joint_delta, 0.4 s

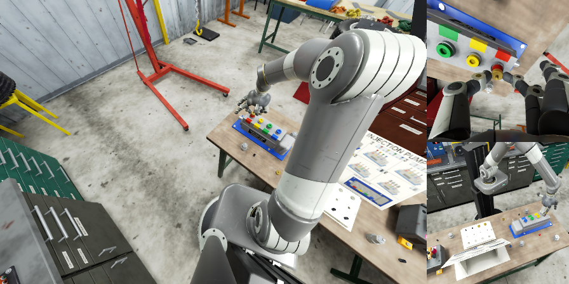R joints -9 28 10 104 -24 47 -77, 616 156 172, 15 0 -99, 0 100 0, 21, tips 0 -25 175, 30 95 176, 0 19 177, -30 94 176. Torso joints 818. Base. Camera 2 180 820, 46 17 -87, 35 -94 0

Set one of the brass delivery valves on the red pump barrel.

R498508499502500487507485t500509497i500500500m500488496 B500500500
